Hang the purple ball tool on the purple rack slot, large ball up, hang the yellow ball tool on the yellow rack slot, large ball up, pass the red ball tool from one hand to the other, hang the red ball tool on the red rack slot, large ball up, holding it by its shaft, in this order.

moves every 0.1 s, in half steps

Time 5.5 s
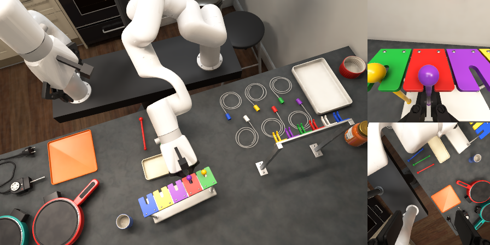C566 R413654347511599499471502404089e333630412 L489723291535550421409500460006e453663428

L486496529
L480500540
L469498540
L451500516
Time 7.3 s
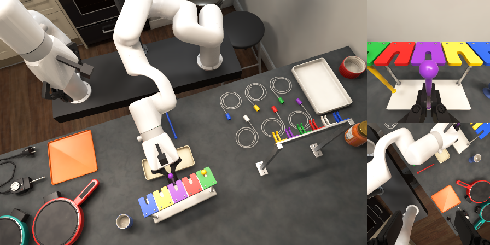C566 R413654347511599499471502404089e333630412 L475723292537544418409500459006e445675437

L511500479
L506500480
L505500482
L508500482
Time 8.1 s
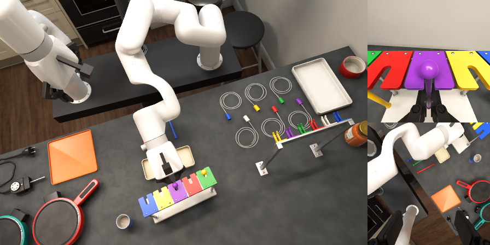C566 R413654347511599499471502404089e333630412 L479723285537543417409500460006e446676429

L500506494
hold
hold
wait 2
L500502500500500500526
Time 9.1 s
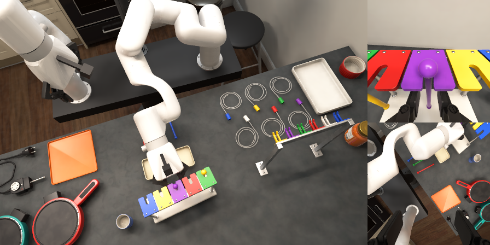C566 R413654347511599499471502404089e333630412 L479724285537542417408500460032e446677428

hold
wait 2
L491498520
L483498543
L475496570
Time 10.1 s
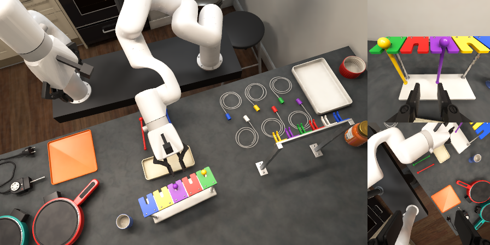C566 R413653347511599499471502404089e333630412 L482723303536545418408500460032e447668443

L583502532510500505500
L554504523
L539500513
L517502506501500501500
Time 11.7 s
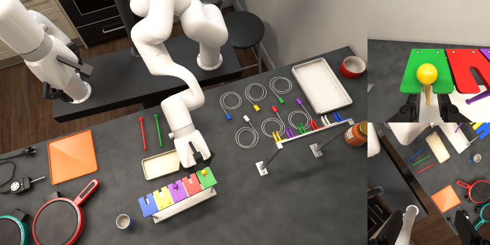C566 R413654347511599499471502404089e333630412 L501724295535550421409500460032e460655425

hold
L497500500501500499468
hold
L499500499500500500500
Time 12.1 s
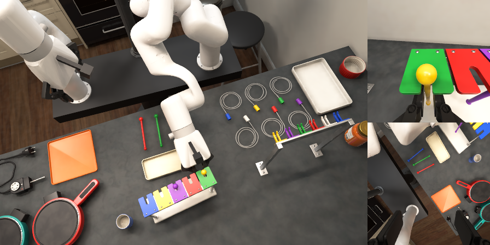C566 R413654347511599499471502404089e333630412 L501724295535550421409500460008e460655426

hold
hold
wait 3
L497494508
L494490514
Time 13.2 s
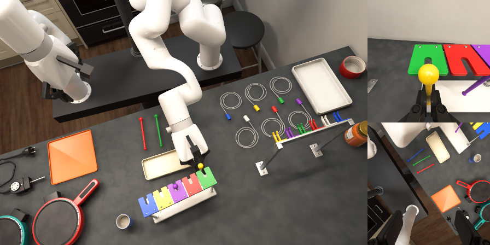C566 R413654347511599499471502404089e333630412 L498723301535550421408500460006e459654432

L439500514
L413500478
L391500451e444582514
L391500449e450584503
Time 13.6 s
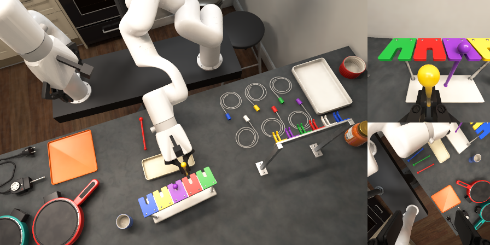C566 R413654347511599499471502404089e333630412 L483723299535550421409500460006e450664438

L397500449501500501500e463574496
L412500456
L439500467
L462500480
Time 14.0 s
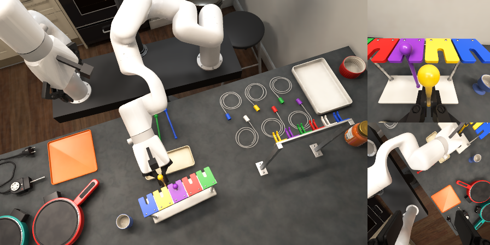C566 R413654347511599499471502404089e333630412 L466723291535551421409500459006e444677437

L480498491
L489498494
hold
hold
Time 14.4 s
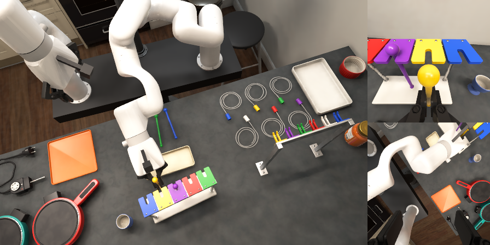C566 R413654347511599499471502404089e333630412 L463723289535551421409500460006e444678436

hold
L506502489
L511504479499500499500
L514504474
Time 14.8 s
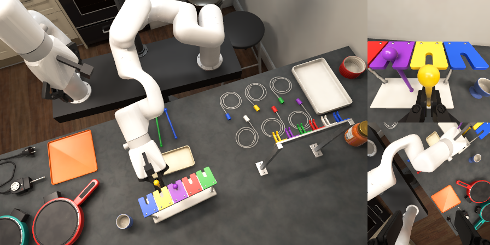C566 R413654347511599499471502404089e333630412 L464723286535550421409500459006e444679434

L508502479
L506500480
L510500482
L509502480
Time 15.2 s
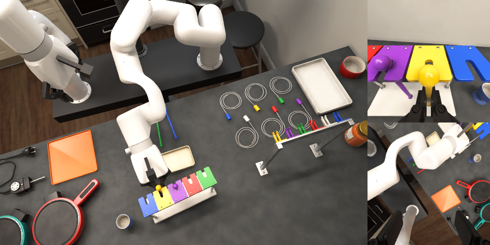C566 R413654347511599499471502404089e333630412 L466723283535550421409500459006e445679430

L508500479
L506506483
L507508487
hold
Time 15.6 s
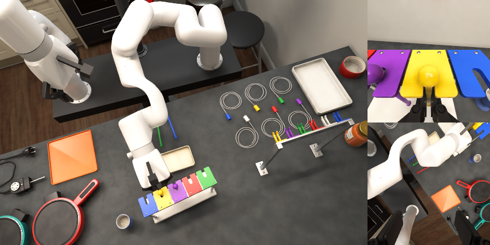C566 R413654347511599499471502404089e333630412 L467724279535550421409500460006e446680426

hold
hold
L500500500500500500526
hold
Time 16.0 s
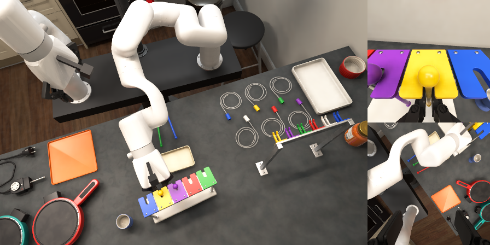C566 R413654347511599499471502404089e333630412 L467724279535550421409500460016e446680426

hold
hold
hold
hold
R506520503500508500500 L492500518
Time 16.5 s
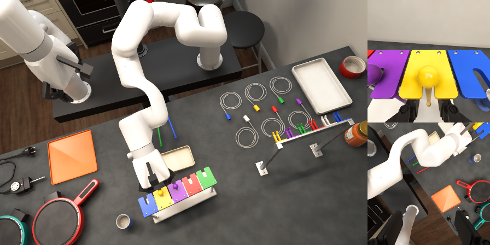C566 R414654347511599499471502404089e333630412 L467724279535550421409500460032e446680426

R514544506501518501500 L483500541
R522576512501528501500 L472496570500504500500
R529594514501538501500 L480490584503508500500
R531610515500542503500 L510476592504524502500
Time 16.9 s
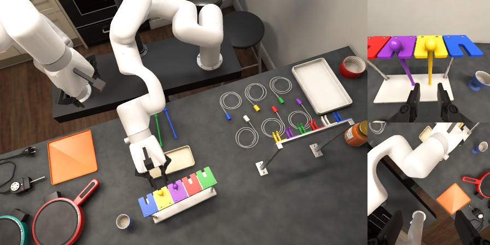C566 R418669350509600498451502413089e332631415 L463723294531551419407500464032e445676437

R536614515500544503494 L545470592507540502500
R535616517500546503500 L579466593506550500500
R533612515500544500473 L568468590506554500500
R524586511500534500500e507498499 L550474568504544502500
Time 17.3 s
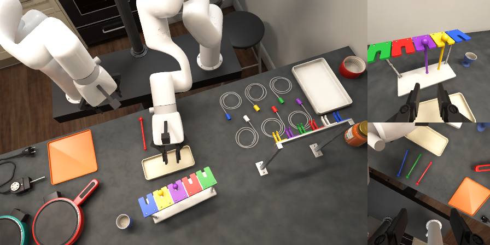C566 R425692353506600496427502431067e334630417 L476716312504554416400501496032e473640440

R515556508499522499500 L533484546503532503500
R511534503499514499500 L522486532500524503500
R511534506500512500500 L527492529501520501500e628472484
R513534505500512500500 L526494528501520501500e655484475
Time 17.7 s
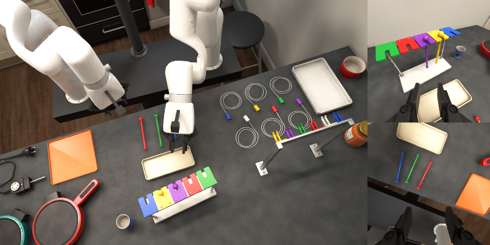C566 R427699354505600496420501440061e336630416 L481714318490555417401500512032e501629438

R510538505500514500479 L529492531500520500500
R518556508497522500500 L547474550497530503500
R524582513499532501471 L560468573497544503500
R531604515499540501500 L569460573493546504500
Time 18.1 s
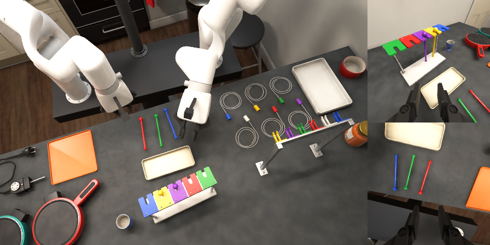C566 R432712356503600495411500454032e340629415 L491710330470553421406499535032e541633442

R532608517500542500500 L549464561491542503500
R527596511499538499500 L533476543494530500500
R524576511497530500500 L526488528499518501500
R514548506499520499500 L508494514500510500500
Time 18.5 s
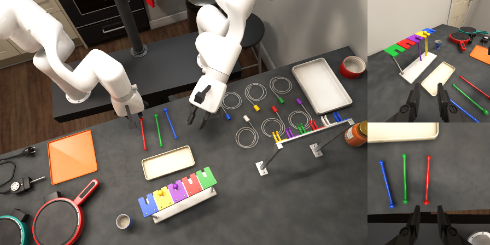C566 R436730358501600493403499478032e350628411 L496706338456550426414500552032e557643463

R510530505499512499500 L510498507
R506516503499506499500 L504498504500502500500
R503508500499504499500 L501500501
hold
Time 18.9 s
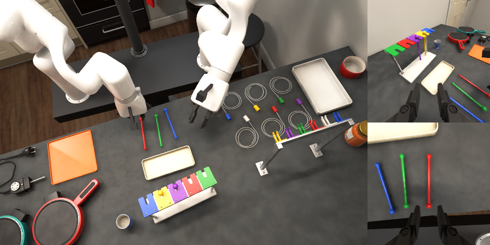C566 R437733358501600493402500482032e353627410 L497706339455550426415500553032e557644466

R500502500
hold
hold
R499522501497500500500
R500544503493500498500
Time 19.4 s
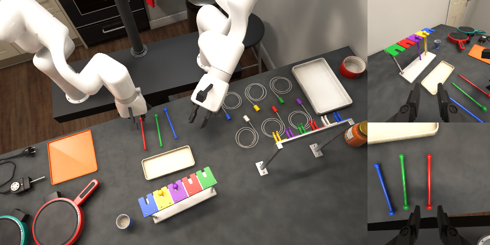C566 R437736358501600492402500482032e353627410 L497706339455550426415500552032e557644466

R497562503492498500500
R500558500490498498500
R499552499493500498500
R500542500
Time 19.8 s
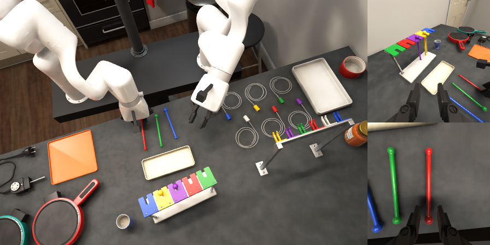C566 R437747358502599486402499481032e359628407 L497706339455550426415500552032e557644466

R500528497
R500518500
R501506499
hold
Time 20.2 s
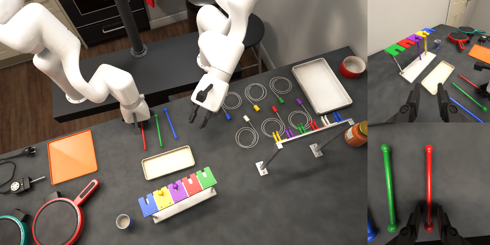C566 R437750358502599486402500481032e362628406 L497706339455550426415500552032e557644466

hold
R500500500500500500468
hold
hold
hold
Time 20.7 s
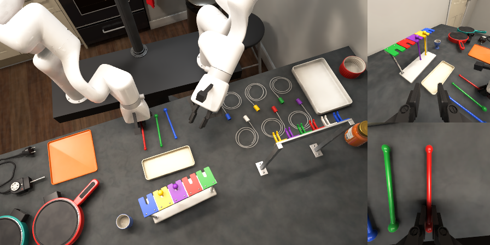C566 R437750358502599486402500481007e362628406 L497706339455550426415500552032e557644466

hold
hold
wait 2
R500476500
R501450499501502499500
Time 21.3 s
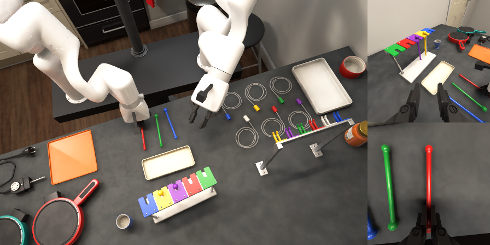C566 R437747358502599486402500482006e361628406 L497706338455550426415500552032e557644466

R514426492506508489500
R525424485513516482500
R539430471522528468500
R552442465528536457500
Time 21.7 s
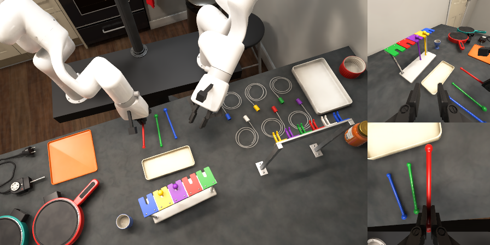C566 R443733354517598495401517496006e354627410 L497706339455550426415500552032e557644466

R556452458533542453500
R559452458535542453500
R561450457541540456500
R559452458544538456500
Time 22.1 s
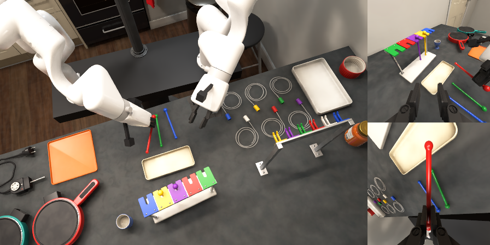C566 R455723346547588511414542530006e356628406 L497706339455550426415500552032e557644466

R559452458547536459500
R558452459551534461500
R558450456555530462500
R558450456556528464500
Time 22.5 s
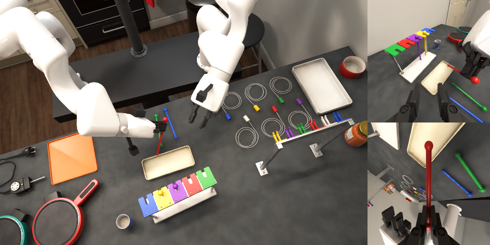C566 R467714339571566525436545563006e363629400 L497706339455550426415500552032e557644466

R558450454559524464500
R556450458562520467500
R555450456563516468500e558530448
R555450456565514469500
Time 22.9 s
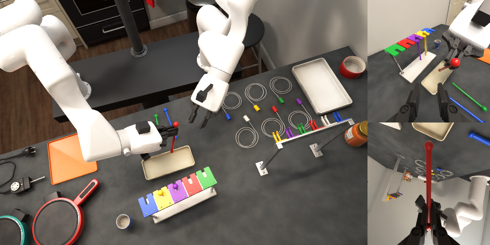C566 R478703330586536535454525585006e373633391 L497706339455550426415500552032e557644466

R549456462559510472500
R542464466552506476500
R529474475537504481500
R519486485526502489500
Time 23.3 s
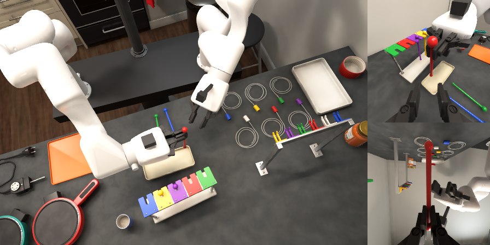C566 R486696324591512539460504592006e381639382 L497706338455550426415500552032e557644466

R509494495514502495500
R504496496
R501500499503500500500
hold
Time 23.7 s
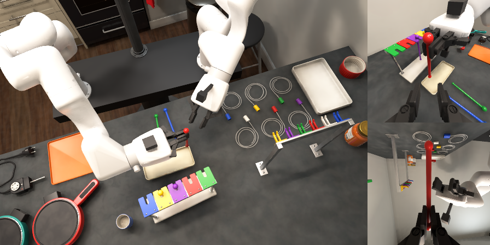C566 R487695324591509539460500592006e382640381 L497706338455550426415500552032e557644466

hold
hold
hold
L489506483498500504500
L478510468496500507500
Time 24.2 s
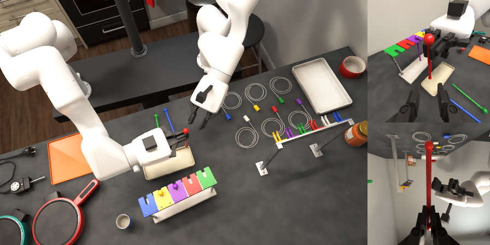C566 R486695323592509539461500592006e382640380 L496706336454549426415499553032e559645464

L468516451496500507500
L466514449496500507500
L466512449
R500500500 L473506460
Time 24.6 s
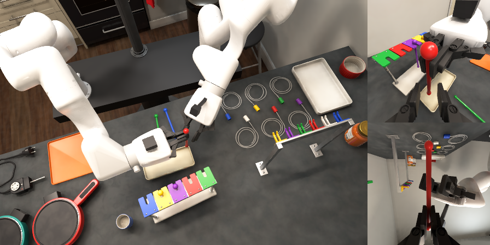C566 R486695323591509539460500592006e382640380 L489709327452546425415497553032e564648445

L480502470
L491500481499498501500
L495500491
hold
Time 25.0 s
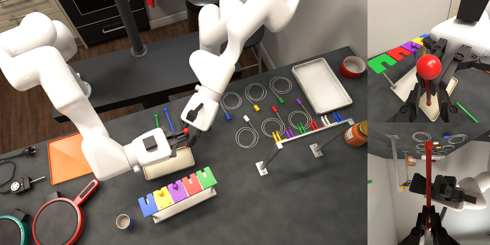C566 R487695324591509539460500592006e382640381 L487709323452545425415497552032e563648438

hold
L501500501500500500468
hold
L500500500
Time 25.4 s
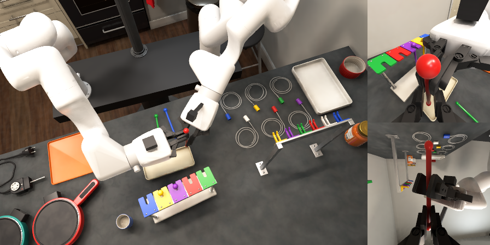C566 R486695324591509539460500592006e382640380 L487709323452545425415497552009e563648438

hold
hold
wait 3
R500500500500500500526
hold
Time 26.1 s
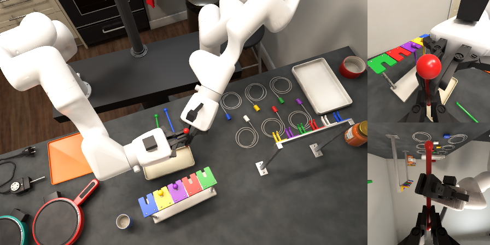C566 R486695324591509539460500592007e382640380 L487709323452545425415497552006e564648437

hold
hold
hold
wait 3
R480500491
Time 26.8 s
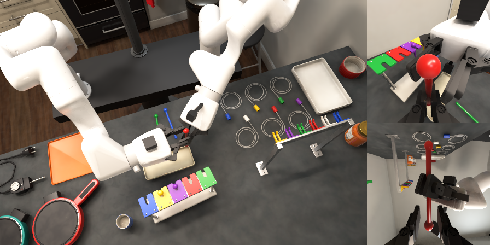C566 R486695324591509539460500592033e382640380 L487709323452545425415497552006e563648437

R458496482
R430490467 L499504493501492499500
R416478464 L499510487501484499500
R405472460 L496516479501474499500
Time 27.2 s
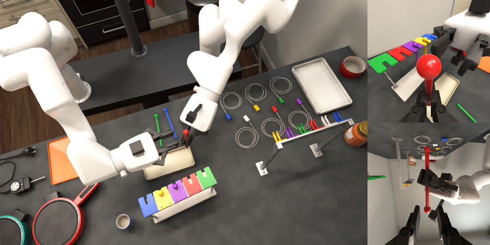C566 R475693319592509539461500592032e378639380 L487710322456545423413497548006e561646435

R402468457 L497522473501466499500
R411468463 L492522469501462499500
R420470465 L495524469503458497500e410478419
R443478474 L498522469503458497500
